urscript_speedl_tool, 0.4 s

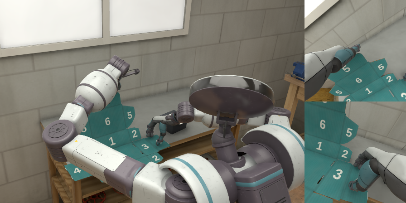R 60 938 1447, -30 95 -12, -54 -6 84, 60, tips 21 18 153, 30 98 155, 6 98 154. L -160 739 1443, 4 100 -5, 55 -7 -84, 0, tips 83 -118 98, 33 -100 130, 7 -105 137. Base. Camera 1784, 2 45 89, 100 -5 0

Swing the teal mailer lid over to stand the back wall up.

speedl(in_tool([0.000, 0.000, 0.000, 0.00, 0.00, 0.00]), a=5) # right
rq_move(123) # right
set_thumb([0.000, 0.000, 0.000]) # right
set_index([0.000, 0.000, 0.000]) # right
set_middle([0.000, 0.000, 0.000]) # right
speedl(in_tool([0.006, 0.215, -0.032, 0.00, 0.00, 0.00]), a=5) # left
rq_move(255) # left
set_thumb([0.000, 0.000, 0.000]) # left
set_index([0.000, 0.000, -0.002]) # left
set_middle([0.000, 0.000, 0.000]) # left
set_base([0.000, 0.000, 0.000])
